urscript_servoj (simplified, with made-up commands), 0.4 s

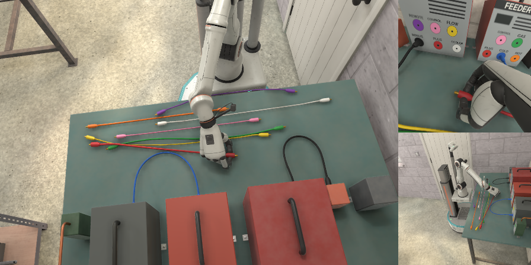R joints 26 -1 130 53 36 -62, 560 -71 800, 10 41 -91, 97 -24 0, 3, tips 25 48 154, 26 83 156, 9 62 94, -14 58 84, -30 58 76. Torso joints 310. Base. Camera 963 -173 2021, -40 -1 -92, 13 99 -7
servoj([0.4477, -0.0169, 2.2654, 0.9262, 0.6224, -1.0827])
rq_move(249)
set_thumb([0.025, 0.048, 0.154])
set_index([0.026, 0.083, 0.156])
set_middle([0.009, 0.062, 0.094])
set_ring([-0.014, 0.058, 0.084])
set_little([-0.030, 0.058, 0.076])
set_torso([0.310])
set_base([0.000, 0.000, 0.0000])

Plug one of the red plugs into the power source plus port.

servoj([0.4357, -0.0662, 2.2203, 0.7566, 0.6683, -0.8866])
rq_move(255)
set_thumb([0.026, 0.059, 0.149])
set_index([0.028, 0.072, 0.151])
set_middle([0.009, 0.064, 0.090])
set_ring([-0.014, 0.060, 0.079])
set_little([-0.030, 0.059, 0.073])
set_base([0.000, 0.000, 0.0003])
